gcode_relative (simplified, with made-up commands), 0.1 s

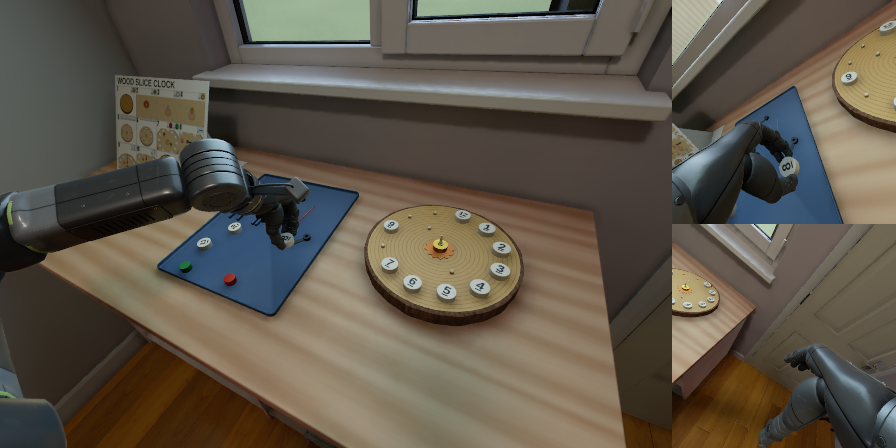R 299 -379 362, 1 0 -100, 100 0 1, 96, tips 15 -12 123, 21 106 124, 4 106 125, -13 107 122, -28 104 102. L 484 362 84, -1 1 -100, -97 -24 1, 24, tips 15 -26 124, 24 -64 125, 6 -65 125, -10 -41 56, -21 -41 51. Base. Head 29 30. Camera 172 43 466, 64 41 -65, 47 -88 -10

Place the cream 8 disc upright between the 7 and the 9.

T1 G91 G1 X0.4 Y0.0 Z-0.1
T2 G91 G1 X7.9 Y-13.0 Z2.4 A0.1 B0.0 C-9.1 S8.6
